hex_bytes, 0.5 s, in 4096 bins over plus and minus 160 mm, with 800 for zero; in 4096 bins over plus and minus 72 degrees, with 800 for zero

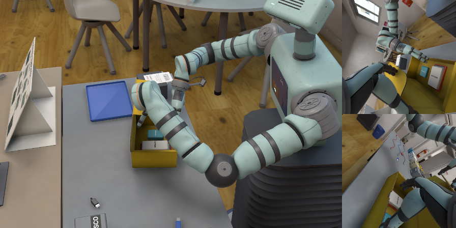R 15 923 1152, -17 99 -1, -21 -5 -98, 81, tips 13 -13 102, 18 92 102, 3 93 103. L -85 804 1038, -32 93 19, -28 10 -95, 81, tips 13 16 100, 17 -95 101, 4 -95 103. Base. Camera 1025, 0 61 79, 100 0 0

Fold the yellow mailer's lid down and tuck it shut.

40063A30663B72162100080080080080080080080080080069085565F8C57808430008008008008008008007FD8007FF800800800
